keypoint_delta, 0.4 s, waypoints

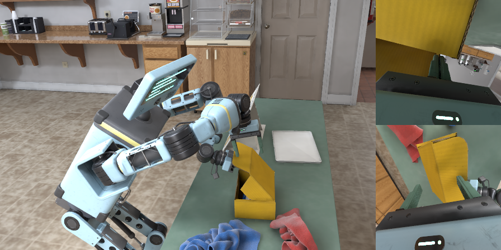R 206 703 1318, 21 98 -3, -96 21 18, 85. L 233 848 1440, 94 31 -14, 13 4 99, 2. Base. Camera 952, -2 40 92, 100 5 0

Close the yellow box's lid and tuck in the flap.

R511546499482515501470495503 L501498500500503505499503496
